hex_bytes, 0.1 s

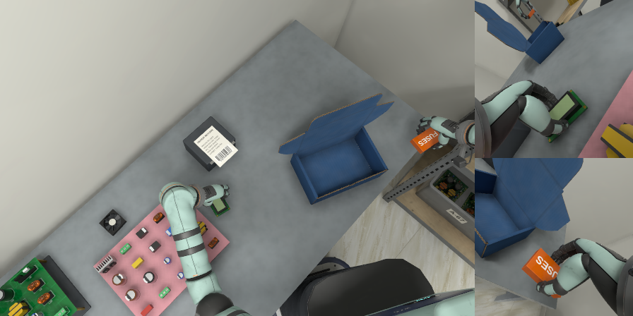R 524 943 395, 0 100 0, -53 0 85, 40, tips 13 9 105, 18 62 106, 4 63 106. L -68 1076 249, 0 100 0, -85 0 -53, 32, tips 13 -16 104, 18 -61 105, 4 -61 105. Base. Camera 1096, 0 94 33, 100 0 0

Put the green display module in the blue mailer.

800800800800800800AF28008008008008008008008008007FF7FF730800800800C9680080080080280D7FD800800800800800800
